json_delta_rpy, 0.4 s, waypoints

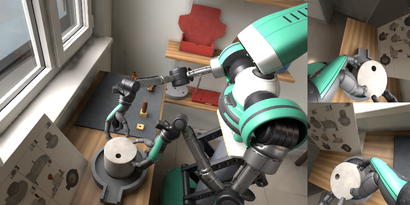R 527 108 155, -38 72 -58, 82 -3 -58, 65, tips 15 6 125, 24 87 125, 7 86 125, -10 40 66, -21 39 59. L 451 176 156, 77 -28 -57, 13 -81 57, 64, tips 15 -6 124, 23 -86 126, 6 -84 125, -10 -40 66, -21 -39 59. Base. Camera 454 682 849, -6 -76 -64, -99 -5 14

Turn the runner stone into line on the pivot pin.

{"right": {"position": {"x": 10.0, "y": -9.6, "z": -0.6}, "rotation": {"roll": 0.8, "pitch": 0.2, "yaw": 1.0}, "grip": 0.62, "thumb": {"thumb_x": 0.1, "thumb_y": 0.6, "thumb_z": -0.1}, "index": {"index_x": 0.7, "index_y": -8.1, "index_z": 0.3}, "middle": {"middle_x": -0.9, "middle_y": -0.5, "middle_z": 0.1}, "ring": {"ring_x": 0.0, "ring_y": 0.0, "ring_z": 0.2}, "little": {"little_x": 0.9, "little_y": 0.2, "little_z": -0.5}}, "left": {"position": {"x": -8.6, "y": 7.9, "z": 0.2}, "rotation": {"roll": -0.6, "pitch": -0.7, "yaw": -0.7}, "grip": 0.58, "index": {"index_x": -1.1, "index_y": 12.2, "index_z": -0.7}, "middle": {"middle_x": 1.0, "middle_y": 1.9, "middle_z": -0.1}, "ring": {"ring_x": -0.1, "ring_y": -0.2, "ring_z": 0.6}, "little": {"little_x": -0.1, "little_y": -0.3, "little_z": 0.8}}, "base": {"forward": -0.1, "left": 0.0, "turn_left": 0.0}}
